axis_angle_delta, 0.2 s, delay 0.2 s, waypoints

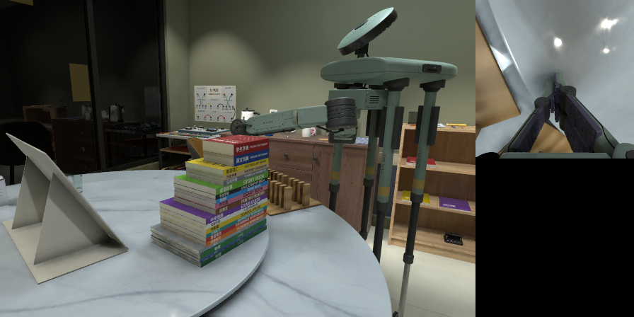R 743 -69 17, 26 -4 -96, 95 -17 26, 0. Base. Camera 1204 954 379, -44 -87 -21, -89 45 1

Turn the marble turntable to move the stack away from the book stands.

position: -0.2 1.2 -0.4; rotation: -0.70 0.70 -0.15 0.3
base: 0.0 0.1 0.0
